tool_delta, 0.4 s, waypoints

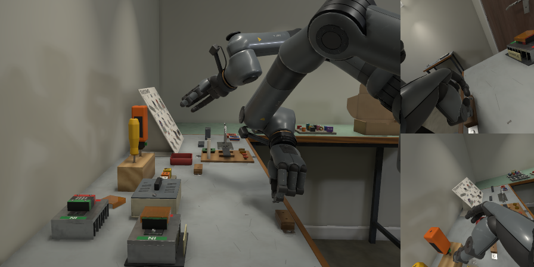R -40 69 1081, -82 58 5, 6 0 100, 80, tips 16 -1 124, 28 95 125, 6 95 125, -17 95 121. L 173 263 745, -12 96 -25, -14 24 96, 0, tips 17 -36 107, 25 -54 109, 6 -44 69, -13 -41 61. Base. Camera 1160, 0 15 99, 100 -1 0

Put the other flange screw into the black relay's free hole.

R500500500t500500500i500499500m500500500r500500500 L500495499504497555500t501497499i500503499m500500500r500500501 B500500500
